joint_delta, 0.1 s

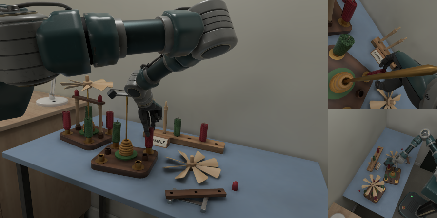R joints 102 30 -125 113 42 -50 75, 533 -22 915, 10 -14 -98, 87 49 1, 43, tips 15 18 124, 24 75 125, 7 75 125, -10 40 64, -21 38 57. Torso joints 722. Base. Camera -104 -580 1248, 76 59 -28, 62 -78 6

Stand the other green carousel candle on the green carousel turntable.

R513504503506519500490500t500500500i500500500m500500500r500500501l501499501 B500500500
